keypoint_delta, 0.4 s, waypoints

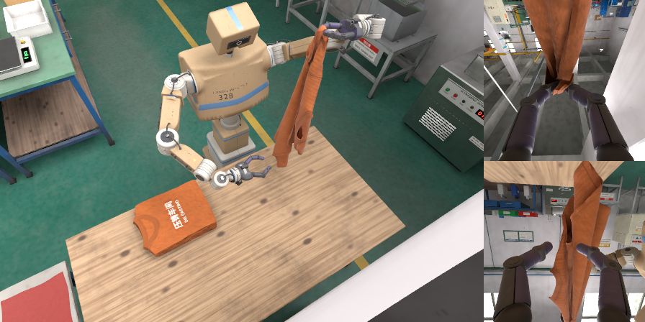R 114 1078 704, 84 21 51, -52 0 86, 38, tips 0 -27 146, 0 27 146. L 277 537 854, -85 -22 -48, 49 0 -87, 0, tips 0 4 147, 0 -11 148. Base. Camera 2178, 1 83 55, 100 -1 0

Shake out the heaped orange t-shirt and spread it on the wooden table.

R533519525490462529509462492t500501499i500499500 L499500502502499496502499496t500465473i500548461 B501501500
